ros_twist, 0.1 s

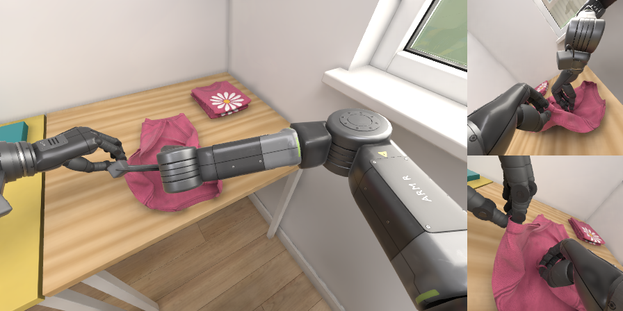R 526 84 34, 13 21 -97, 99 2 14, 0, tips 16 44 122, 21 58 125, 4 54 124, -12 52 122, -27 54 109. L 502 178 128, 27 -39 -88, -51 72 -48, 0, tips 17 -46 121, 22 -59 126, 5 -54 124, -12 -51 122, -27 -53 109. Base. Camera 163 -14 480, 67 -15 -73, -18 -98 3

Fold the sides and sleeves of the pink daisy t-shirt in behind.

right_twist: {linear: {x: -0.006, y: -0.023, z: -0.003}, angular: {x: 0.00, y: 0.00, z: 0.00}}
right_gripper: {position: 0.000}
right_thumb: {thumb_x: 0.000, thumb_y: 0.000, thumb_z: 0.000}
right_index: {index_x: 0.000, index_y: 0.000, index_z: 0.000}
right_middle: {middle_x: 0.000, middle_y: 0.000, middle_z: 0.000}
right_ring: {ring_x: 0.000, ring_y: 0.000, ring_z: 0.000}
right_little: {little_x: 0.000, little_y: 0.000, little_z: 0.000}
left_twist: {linear: {x: 0.000, y: 0.000, z: 0.000}, angular: {x: 0.00, y: 0.00, z: 0.00}}
left_gripper: {position: 0.000}
left_thumb: {thumb_x: 0.000, thumb_y: 0.000, thumb_z: 0.000}
left_index: {index_x: 0.000, index_y: 0.000, index_z: 0.000}
left_middle: {middle_x: 0.000, middle_y: 0.000, middle_z: 0.000}
left_ring: {ring_x: 0.000, ring_y: 0.000, ring_z: 0.000}
left_little: {little_x: 0.000, little_y: 0.000, little_z: 0.000}
cmd_vel: {linear: {x: 0.000, y: 0.000}, angular: {z: 0.00}}
